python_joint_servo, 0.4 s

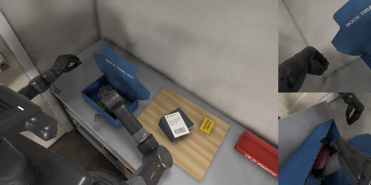R joints 53 11 -59 103 32 -73 -14, 485 80 33, 42 -9 -90, 25 97 1, 96, tips 15 -12 123, 20 101 126, 4 100 126, -13 98 121, -27 99 105. L joints 6 49 -6 112 -7 -7 57, 556 309 134, 84 -22 -50, -48 13 -87, 0, tips 13 -43 123, 21 -51 125, 4 -51 126, -12 -51 122, -28 -53 109. Torso joints 236. Base. Camera 56 -260 856, 54 22 -81, 43 -90 4
right.servo_j([0.923, 0.190, -1.023, 1.794, 0.564, -1.282, -0.248])
right.gripper.move(0.096)
right.move_thumb(0.015, -0.012, 0.123)
right.move_index(0.020, 0.101, 0.126)
right.move_middle(0.004, 0.100, 0.126)
right.move_ring(-0.013, 0.098, 0.121)
right.move_little(-0.027, 0.099, 0.105)
left.servo_j([0.110, 0.860, -0.103, 1.956, -0.130, -0.120, 0.989])
left.gripper.move(0.000)
left.move_thumb(0.013, -0.043, 0.123)
left.move_index(0.021, -0.051, 0.125)
left.move_middle(0.004, -0.051, 0.126)
left.move_ring(-0.012, -0.051, 0.122)
left.move_little(-0.028, -0.053, 0.109)
torso.move(0.236)
base.move(0.000, 0.000, 0.000)

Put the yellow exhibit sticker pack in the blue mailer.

right.servo_j([0.968, 0.175, -1.000, 1.815, 0.597, -1.342, -0.237])
right.move_index(0.020, 0.104, 0.125)
right.move_middle(0.004, 0.105, 0.125)
right.move_ring(-0.013, 0.107, 0.122)
right.move_little(-0.028, 0.104, 0.102)
left.move_thumb(0.014, -0.044, 0.122)
left.move_index(0.021, -0.048, 0.125)
left.move_middle(0.004, -0.049, 0.125)
left.move_ring(-0.012, -0.050, 0.122)
left.move_little(-0.028, -0.054, 0.109)
